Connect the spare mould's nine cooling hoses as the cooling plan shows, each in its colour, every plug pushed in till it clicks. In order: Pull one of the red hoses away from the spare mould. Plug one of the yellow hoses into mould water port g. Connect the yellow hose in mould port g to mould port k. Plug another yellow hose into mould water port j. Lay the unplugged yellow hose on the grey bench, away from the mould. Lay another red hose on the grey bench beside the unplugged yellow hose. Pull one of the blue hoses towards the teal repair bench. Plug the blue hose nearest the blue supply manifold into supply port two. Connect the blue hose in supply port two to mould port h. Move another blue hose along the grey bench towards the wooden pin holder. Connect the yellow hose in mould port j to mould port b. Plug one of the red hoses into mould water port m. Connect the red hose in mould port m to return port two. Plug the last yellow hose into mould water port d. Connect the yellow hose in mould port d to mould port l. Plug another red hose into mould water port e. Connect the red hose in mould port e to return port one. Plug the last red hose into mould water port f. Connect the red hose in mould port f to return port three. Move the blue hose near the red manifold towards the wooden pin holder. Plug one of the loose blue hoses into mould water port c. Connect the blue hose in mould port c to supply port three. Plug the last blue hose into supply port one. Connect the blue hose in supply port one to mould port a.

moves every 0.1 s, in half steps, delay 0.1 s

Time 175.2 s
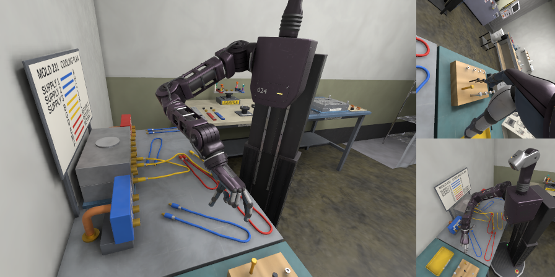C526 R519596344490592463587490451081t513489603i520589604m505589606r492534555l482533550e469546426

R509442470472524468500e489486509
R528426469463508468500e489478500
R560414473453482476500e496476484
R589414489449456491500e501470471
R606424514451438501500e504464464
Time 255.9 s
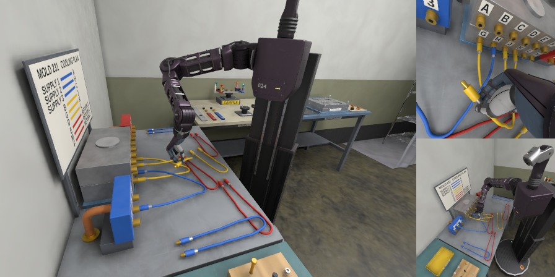C526 R476613424539591489414540530007t513526605i520546605m507544607r491536547l482535543e462530478

R447498503510560513500e497478462
R453498507513558516500t501518494i499495498e499478457
R456498510518558518500t501517495e503480449
R457498511520556518500t501520494i499494498m497489495e506484441
R455498506521550515500t502522492i499493497m497488494e509488444
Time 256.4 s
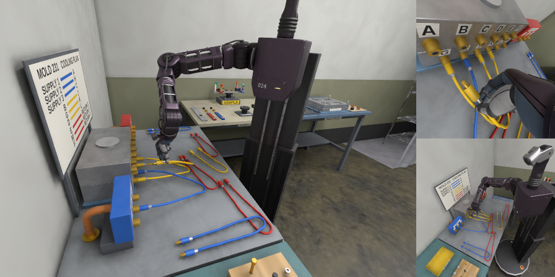C526 R461613425518597482439525575006t513526606i519546605m508543607r491536547l482535543e462525468

R451500503520542511500t502524491i499492497m496487493e512496445
R462502496511524506500t503527490i498491496m497485492e510502461
R475502493t504525491i499493497m501487493e506506478
R490500496501502502500t503522493i499494498m498488494
Rt502517495i500496499m498490495
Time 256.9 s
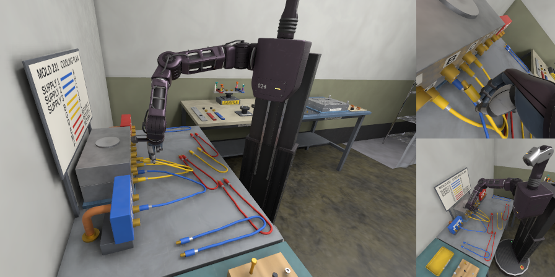C526 R449614425506599491463511592006t512526606i519545605m506543607r491536547l482535543e464524457

hold
Rt501518495
hold
hold
hold
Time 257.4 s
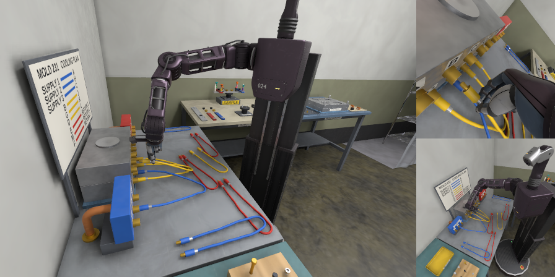C526 R449614425505599491464510593006t511526606i520545605m504543607r491536547l482535543e464524457

R503498503
hold
hold
hold
R497498499
R490498498
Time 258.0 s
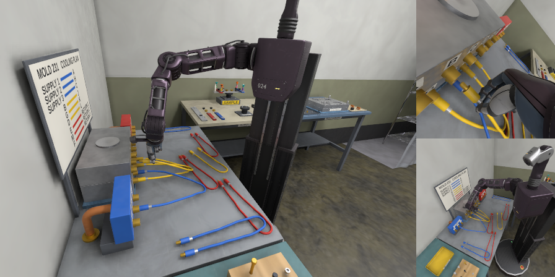C526 R449614425505599491463510593006t511526606i520545605m504543607r491536547l482535543e464524457

R490500498
R492500497
R494498496
R494498496
R497498497
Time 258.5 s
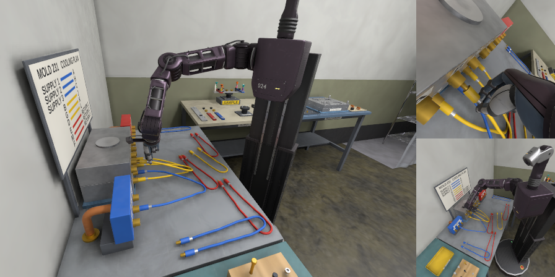C526 R446614424506599491464510593006t511526606i520545605m504543607r491536547l482535543e464525456

Rt503519494i499495498m501489495
Rt503522493i498494498m500488494
Rt503524492i498492497m499486493
Rt502527490i498491496m496486492
R497496499500500500500t503530488i498490495m496485491
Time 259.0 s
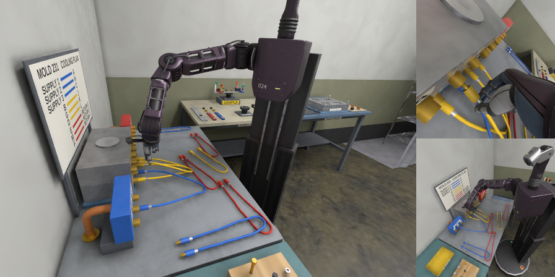C526 R446614424506599491463510592006t513525606i520545605m507543608r491536547l482535543e465525456

Rt503532487i498489495m496484490
hold
hold
R495492498503498492500
R491486495512496476500e509498479
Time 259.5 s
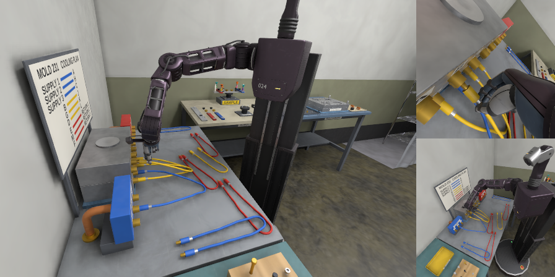C526 R446614424507599492463510592005t512526606i521544605m507543607r491536547l482535543e465525456

R486484493511496474500e511494469
R485490489e508500477
R483496490
R478496490
R473496487
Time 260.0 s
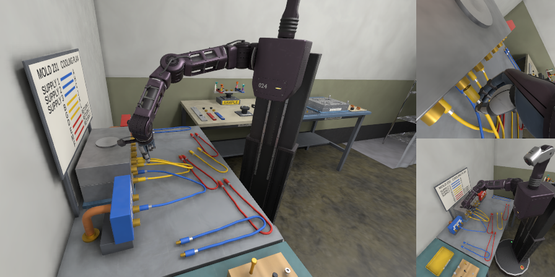C526 R444612424521598498462510592005t512526606i521544605m507543607r491536547l482535543e467526451

R470496484
R475498487
hold
hold
hold
R484500492499500503500t504531487i497490496
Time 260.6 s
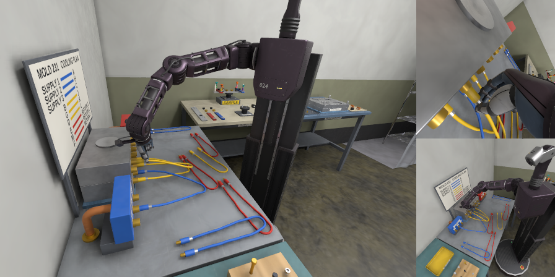C526 R443612423521598498462510592006t512526606i521544605m507543607r491536547l482535543e468527449

R491500495500500500500t502522492i498496498m498493494r500500501l500500501
R500500500t501506497i500506500m499507497r500499503l501498504
R508500503t501495498i500513500m499515498r500498507l501497505
R508498503t501492499i500513500m499515498r500499505l501498505
R504492505t501491499i500511500m499511500
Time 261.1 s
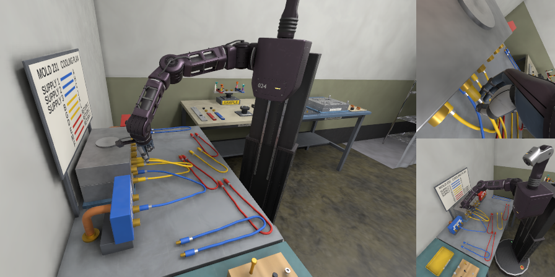C526 R443613423522598498462510592015t512525604i520553605m506552605r491534552l482533547e467526451

R502480504t500495500i500504500m500504500r500500502l500500502e496484500
R498468501t500499500e496468500
R500456500i500499500r500500502l500500501e493458499
R501452502e493456503
R503468503t500501500r500500501
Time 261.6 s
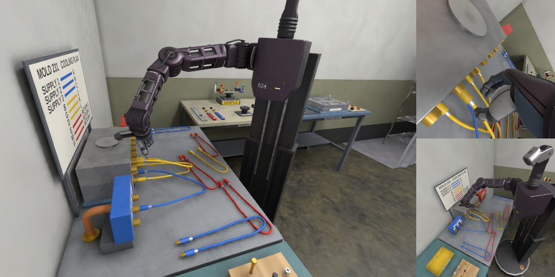C526 R443605424521598498462510592028t513519604i520559605m505559605r491534555l482533550e465520451

R503488503
hold
hold
R525494509492500497500
R551488518484500494500
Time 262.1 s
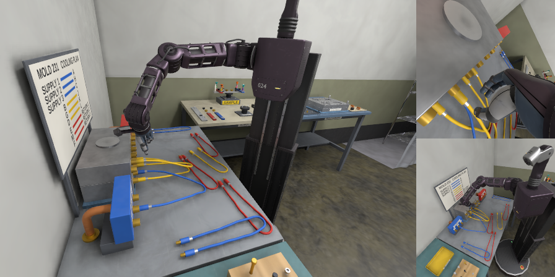C526 R443603424522598498462511592027t513520604i520559605m505559605r491534555l482533550e465516452

R573482530476500490500
R590480538471500488500
R599478541469500487500e486472601
R603476539468500485500e493490603
R602476538468500485500e500512608
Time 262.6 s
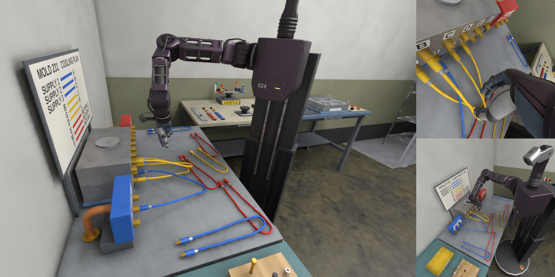C526 R464598432530592475464535586027t513520604i520559605m505559605r491534555l482533550e460508472

R598478537470500484500
R580482532475500487500
R561488522480500489500
R535494511489500494500
R512498504
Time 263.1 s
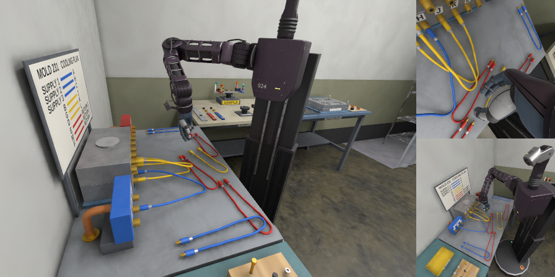C526 R485593439539580455469558575027t513520604i520559605m505559605r491534555l482533550e461511495

hold
hold
hold
hold
R500500496498500501500
R497500488493496503500
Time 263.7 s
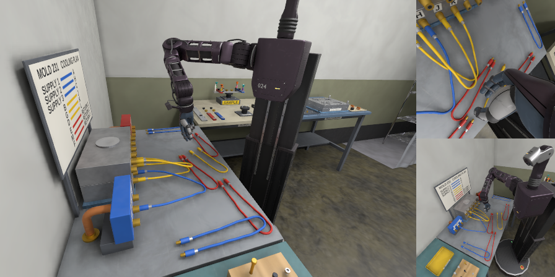C526 R486593439539580454469558575027t513520604i520559605m505559605r491534555l482533550e462511497

R493498477483488507500
R490496465474480511500
R486492452467474514500
R484488442460466519500
R486480434454458524500e500498504
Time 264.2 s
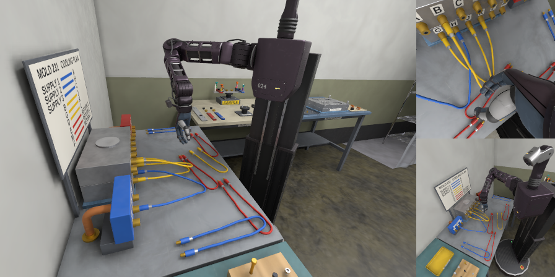C526 R482592430541572445453569555027t513520604i520559605m505559605r491534555l482533550e462512498

R492470428449448528500e504494505
R499458425444438532500e503498507
R511450428440430538500e505500511
R525442435438424543500
R543436447438414550500
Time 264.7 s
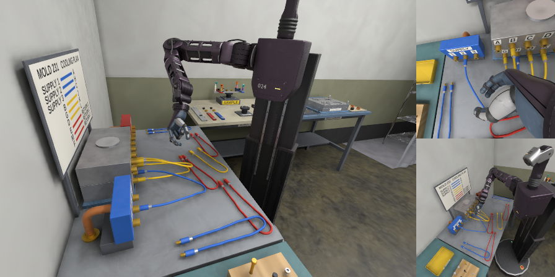C526 R482581411555557439422560485027t513520604i520559605m505559605r491534555l482533550e462511498

R559438465438408554500
R574444484438402558500e502502510
R582456509441398561500
R588472535444394564500
R582490557447392565500
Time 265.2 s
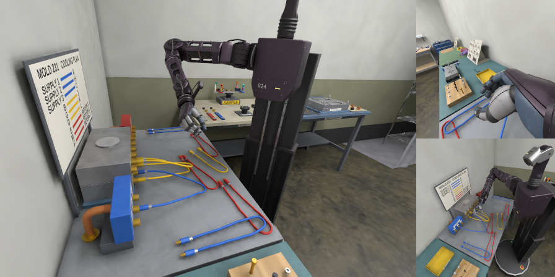C526 R500568407568564465460493409027t513520604i520559605m506559605r491534555l482533550e463512500

R572510574452390566500
R555530590458388565500
R535546600464388565500
R510556602470392562500
R488560600477396559500
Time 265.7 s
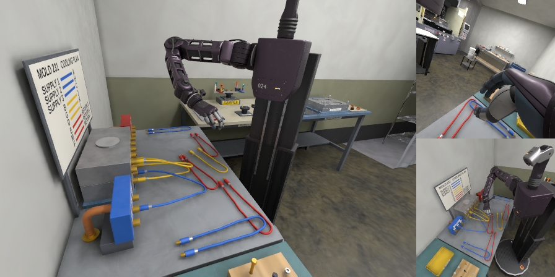C526 R513575430541591492565465432027t513520604i520559605m505559605r491534555l482533550e463510502

R466558596484402556500
R450554588491408551500
R438544576496418547500
R433534563501428545500
R431526553506436541500
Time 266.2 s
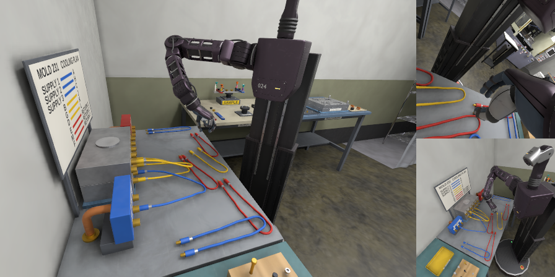C526 R500589454499600497600501509027t513520604i520559605m505559605r491534555l482533550e463508502

R437518541508446534500
R443510535508454529500
R454504526507466523500
R466502516507476517500
R480500508506486510500
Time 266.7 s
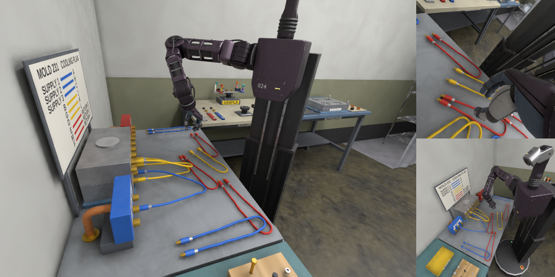C526 R484593464474597497584524548027t513520604i520559605m505559605r491534555l482533550e464509504

hold
R500500500502498504500
hold
R502500499500500500500
hold
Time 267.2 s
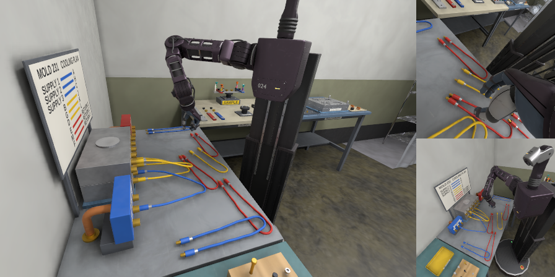C526 R482593465471596498581526553027t513520604i520559605m505559605r491534555l482533550e463509503

R499518498502500495500e497512493
R497546497505500487500
R493580494509498479500
R488606492512498471500e491566437
R488616492511500469500e500596448
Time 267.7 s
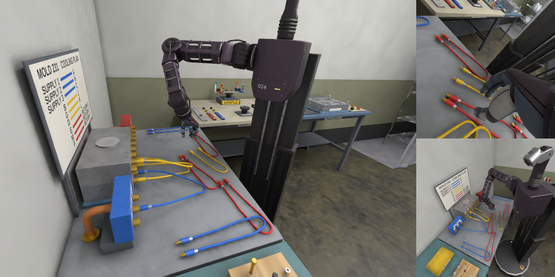C526 R481605464482598502583514555027t513520604i520559605m505559605r491534555l482533550e461512495

R490612498509500470500e507594445
R495588498506500478500e510570452
R499564498504500488500e511552463
R502536499
hold
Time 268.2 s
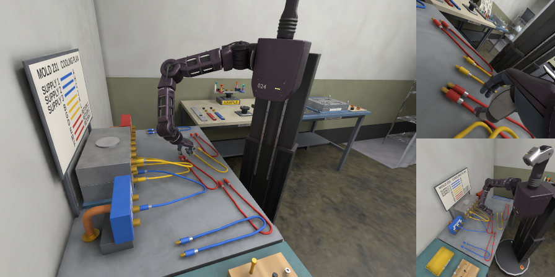C526 R480629463503599510583492554027t513520604i520559605m505559605r491534555l482533550e463532481

hold
hold
hold
hold
R499500498
hold
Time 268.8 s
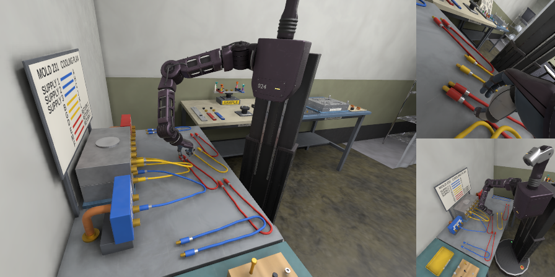C526 R480630463502600509583493555027t513520604i520559605m505559605r491534555l482533550e463534480

hold
R498516501500496500500
R494530500500492500500
R495532498500492500500
R499528498
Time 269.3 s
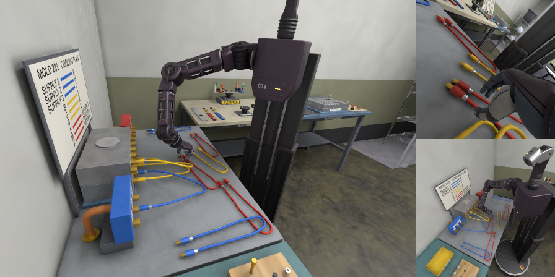C526 R479633463502600509582493557027t513520604i520559605m505559605r491534555l482533550e464536478

R502524499
R503520501
R505512502
R509504505
R514498507
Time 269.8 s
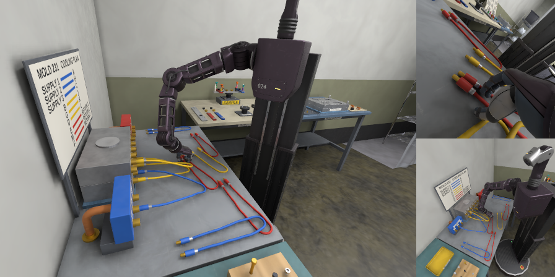C526 R478639463502600510581493558027t513520604i520559605m505559605r491534555l482533550e466541475

R515498509
R506500510
R499500513
R491500515
R486500514
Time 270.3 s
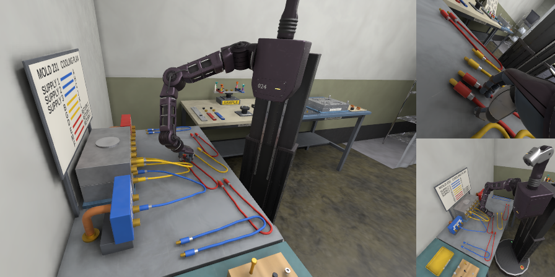C526 R480639466502600509581493558027t513520604i520559605m505559605r491534555l482533550e465540477

R489502509m500499500
R493502503
hold
hold
hold
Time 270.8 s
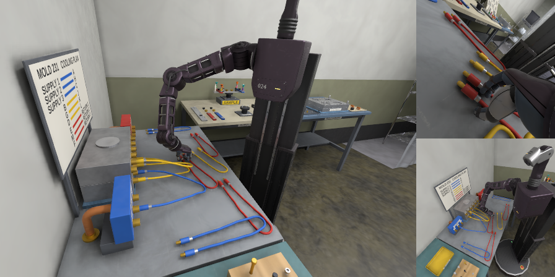C526 R477640468502600510581493558026t513520604i520559605m505558605r491534555l482533550e465540478

R499502503
R497504503t500504500i500496500m500496500
hold
R501504502i500496500m500495500
Rt501504500i500496500m500495500
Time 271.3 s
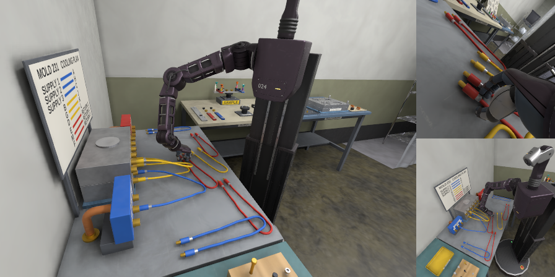C526 R477640468502600509581493558022t511522604i520556605m505556605r491534555l482533550e465540478

Ri500496500m500495500
Rt502504500i500496500m500495500
R503504503501500497500t502505500i500495500m500495500
Ri500495500m500495500
Rt501505500i500495500m500495500
